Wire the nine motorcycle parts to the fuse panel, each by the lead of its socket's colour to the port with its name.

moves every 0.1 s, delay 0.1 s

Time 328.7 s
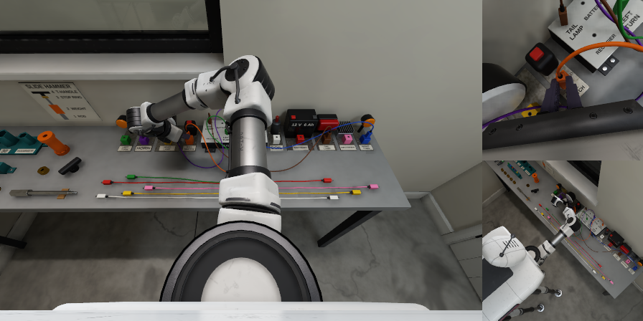C555 R443651380533582547582500443012e503561334 E500555

R501513501
R501514501
R501514501
R501508501
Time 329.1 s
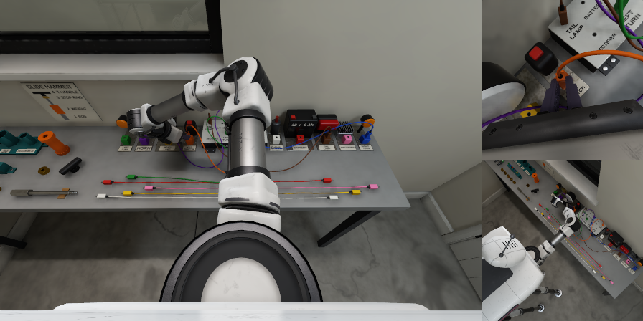C555 R443652380533581548582500443012e502562334 E500555

R501502500
R500500500
R500498500
hold
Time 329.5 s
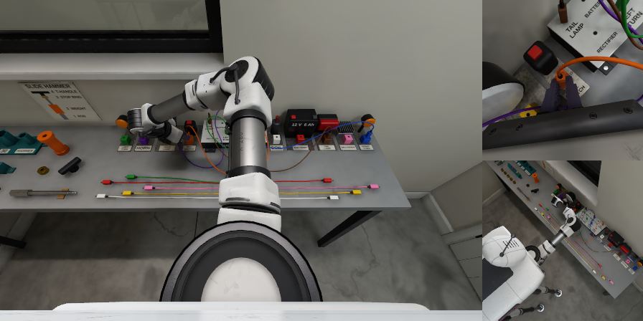C555 R443652379533582547582500443012e503562334 E500555

hold
hold
hold
R500498500501500500511
hold
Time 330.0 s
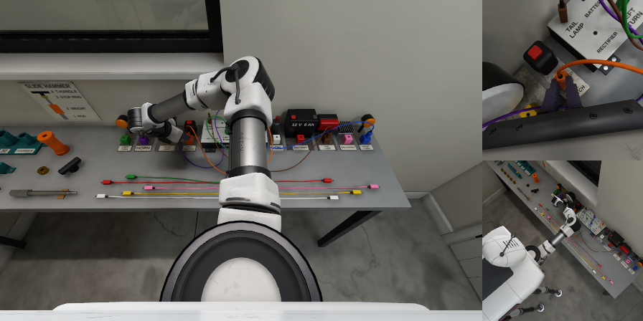C555 R444652379533582547582500443012e503562334 E500555

hold
hold
R499498498
R496485493
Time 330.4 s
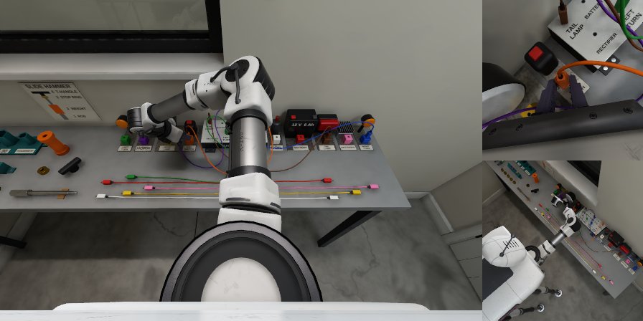C555 R443652380532582547582500443023e503561334 E500555

R491471487499500500500e501487498
R487461481497501502500e503480496
R484459476494504504500e501481496
R482468472488510510500e505489497
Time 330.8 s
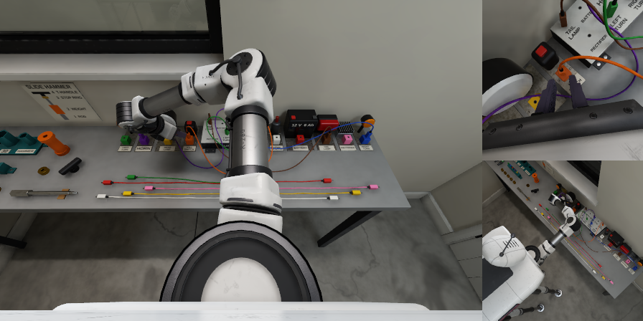C555 R440642375532583546582500443023e504556333 E500555

R481480469482514516500e511502500
R482492470479516519500
R483499472479517521500
R484503473481517523500
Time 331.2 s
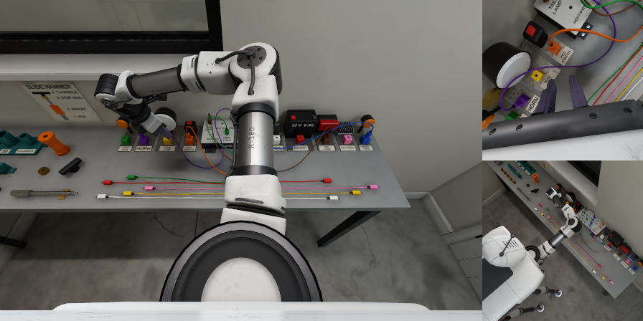C555 R432631362520596521570501429023e508556332 E500555

R485503474482517524500
R485504475484516524500
R484505476485516525500
R484508476487517526500
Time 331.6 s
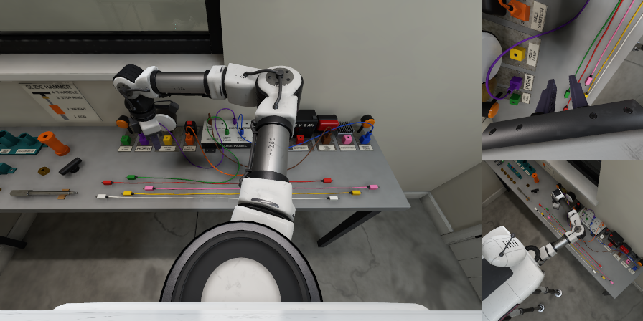C555 R426632351488599493551501414023e521567332 E500555

R483509477489517527500
R482513479491517528500
R480518482493517528500
R479526487495516525500
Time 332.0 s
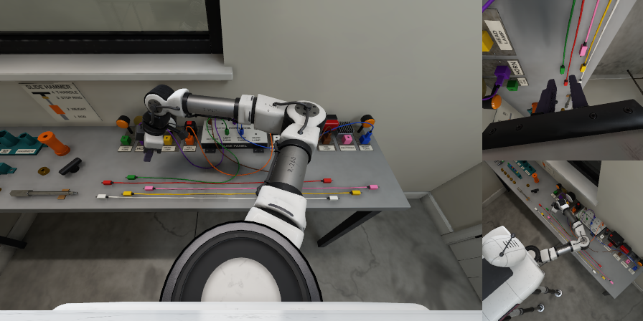C555 R418636341448584486527501404023e537585326 E500555

R478531492497514522500
R480531496498511517500
R484526498499508513500
R491516500500505507500
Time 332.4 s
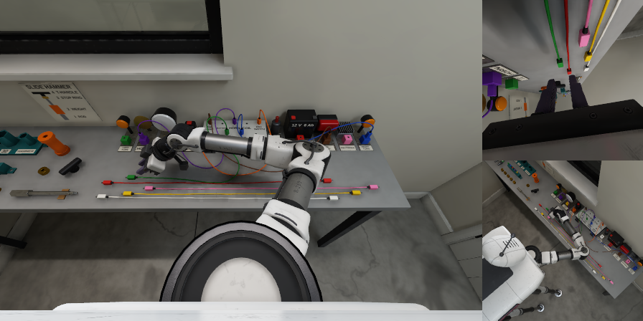C555 R409648337422562495506500400023e543608317 E500555

R497506500
hold
hold
R488504501
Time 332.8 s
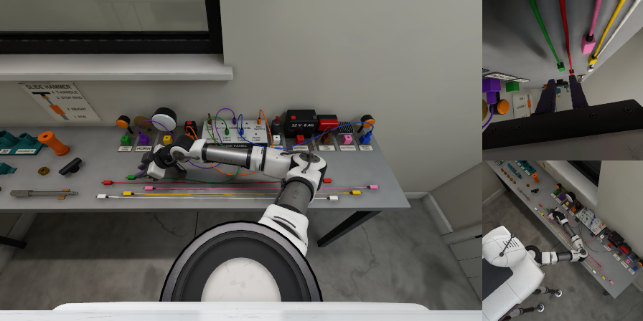C555 R407652337418557499502500400023e543613314 E500555

R477508501
R474512500
R479513501500501500500
R485513500
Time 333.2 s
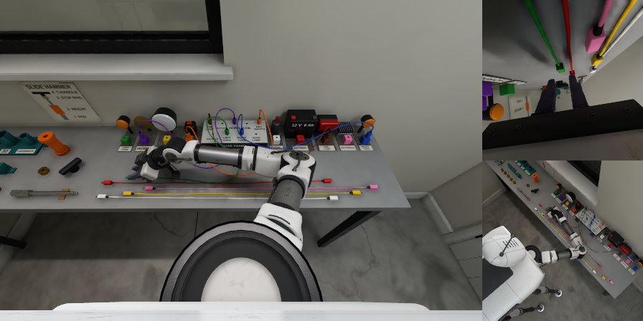C555 R399655337418557498502500400023e536615317 E500555

R491512500500501500476
R496508500500500500500
hold
hold
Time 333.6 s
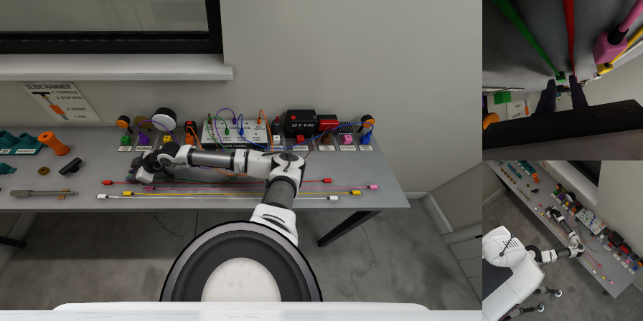C555 R395659337418557499501500400018e531618318 E500555

hold
hold
R500498501500500499500
R497487507500496494500
R494475514501492488500
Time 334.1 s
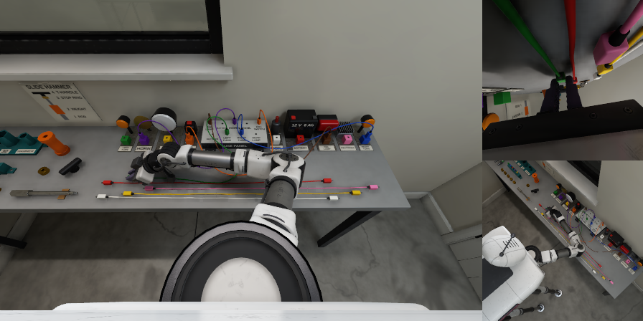C555 R395659337418558499501500400012e531618318 E500555

R490468520502488482500
R488467522503484478500
R488470521505482477500
R488476520506481477500
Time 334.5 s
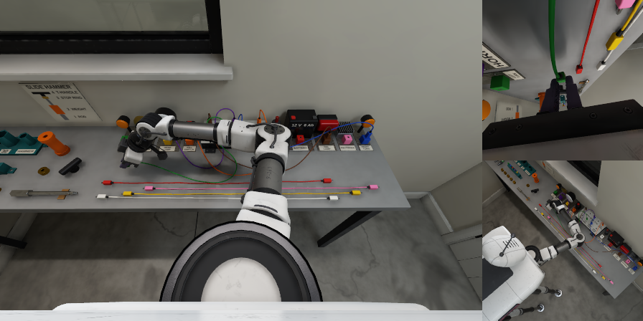C555 R391648345436576488518500402012e517598330 E500555

R489481519508481477500
R489484519509481478500
R490487518511480479500
R491489518513480480500
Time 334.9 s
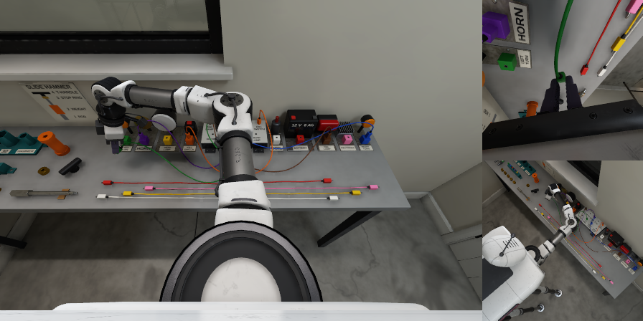C555 R386639353469594484546500411012e491580334 E500555

R491491518515480482500
R491492518516480483500
R492494519517480483500
R492495519518480484500
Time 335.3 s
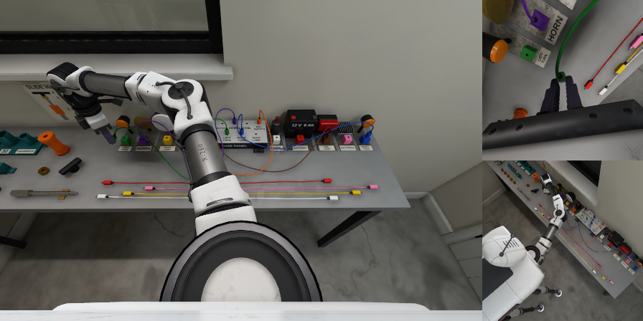C555 R382635360498600499570500429012e468570329 E500555

R492497520519480486500
R493500520520480488500
R493505521521480490500
R494511521521480492500
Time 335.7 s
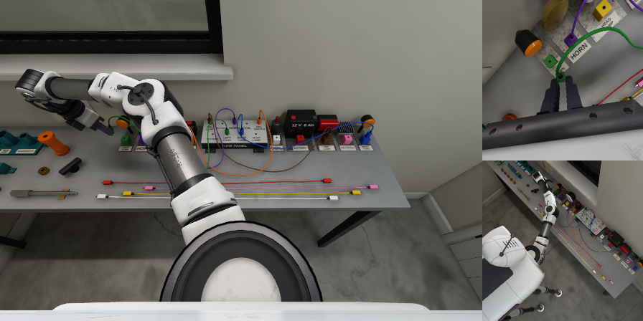C555 R379633369515595528588500453012e455567323 E500555

R496522520516484494500
R499531516511488496500
R501532512507493498500
R502525508504496500500
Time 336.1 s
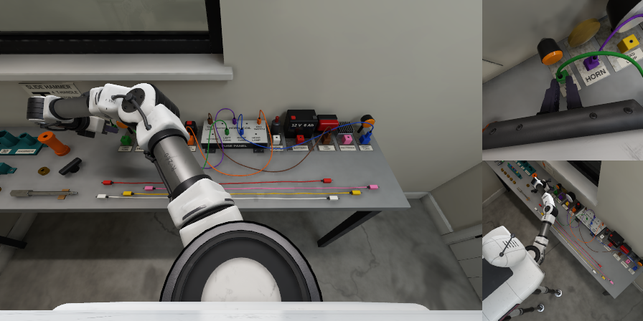C555 R377642377514584553597499476012e454569322 E500555

R501513504
hold
R500500500
hold
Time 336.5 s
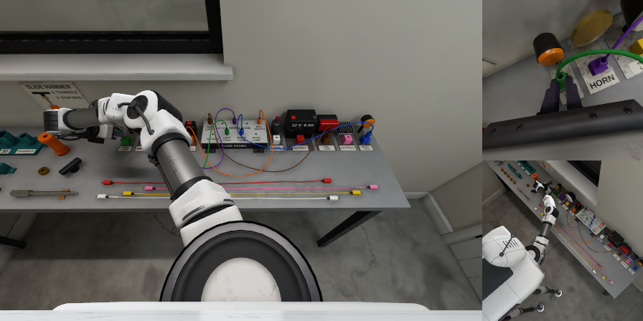C555 R378649379512582556598500479012e454573323 E500555

hold
hold
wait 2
R500504499
R499508499
